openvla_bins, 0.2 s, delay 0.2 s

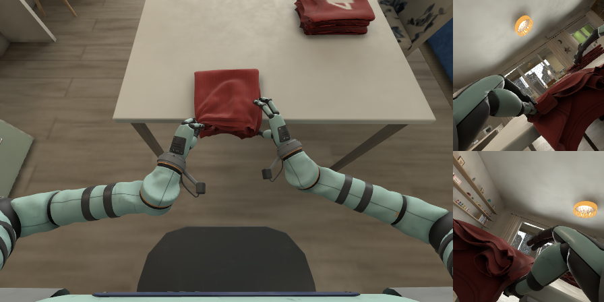R 84 -96 574, -55 -43 72, 0 -86 -51, 71, tips 13 -3 104, 18 81 105, 4 81 105. L -73 -62 545, 31 -39 87, -7 90 43, 0, tips 13 -41 104, 19 -43 106, 4 -37 103. Base. Head 0 54. Camera 499, 0 -41 -91

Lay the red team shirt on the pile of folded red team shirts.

128 128 124 125 135 132 226 128 128 128 128 128 128 128 128 128 128 128 128 128 128 128 0 128 128 128 128 128 128 128 128 128 128 128 128 128 128
